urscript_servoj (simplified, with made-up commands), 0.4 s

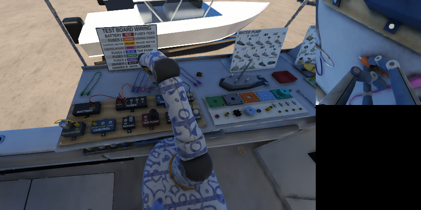R joints -13 51 2 69 -28 70 -61, 621 28 19, -2 -43 -90, 5 90 -43, 19, tips 0 28 101, 12 2 144, -12 3 144. Torso joints 535. Base. Head -8 55. Camera 12 141 649, 57 -8 -82, -14 -99 0
servoj([-0.2217, 0.8951, 0.0273, 1.2043, -0.4809, 1.2213, -1.0626])
rq_move(221)
set_thumb([0.000, 0.028, 0.101])
set_index([0.012, 0.002, 0.144])
set_middle([-0.012, 0.003, 0.144])
set_torso([0.535])
set_base([0.000, 0.000, 0.0000])
set_head([-0.1407, 0.9576])

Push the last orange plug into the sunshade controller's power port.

servoj([-0.2136, 0.7631, 0.0597, 1.1994, -0.4453, 1.3296, -1.1299])
rq_move(227)
set_thumb([0.000, 0.028, 0.102])
set_index([-0.010, 0.001, 0.132])
set_middle([0.009, 0.001, 0.132])
set_head([-0.1409, 0.9548])
